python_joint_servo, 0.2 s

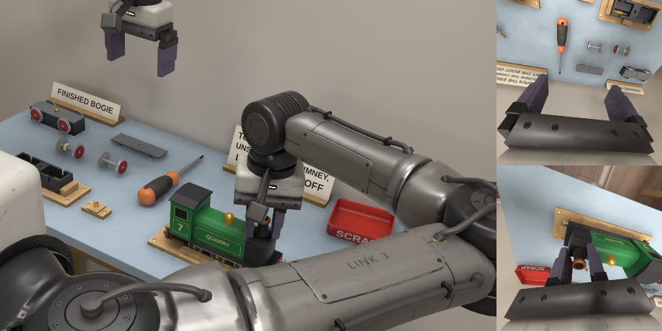R joints 94 43 -96 113 91 -86 43, 474 -172 953, 0 0 -100, -45 89 0, 27. L joints 103 28 -90 79 100 -98 53, 598 143 1088, 0 0 -100, 0 100 0, 94. Torso joints 436. Base. Camera -183 -438 1499, 77 35 -53, 47 -88 10
right.servo_j([1.634, 0.752, -1.677, 1.980, 1.587, -1.492, 0.753])
right.gripper.move(0.027)
left.servo_j([1.794, 0.481, -1.572, 1.386, 1.749, -1.707, 0.918])
left.gripper.move(0.094)
torso.move(0.436)
base.move(0.000, 0.000, 0.000)

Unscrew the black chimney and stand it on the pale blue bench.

right.servo_j([1.625, 0.752, -1.670, 1.981, 1.580, -1.496, 1.253])
left.servo_j([1.791, 0.483, -1.573, 1.389, 1.747, -1.704, 0.920])
torso.move(0.438)
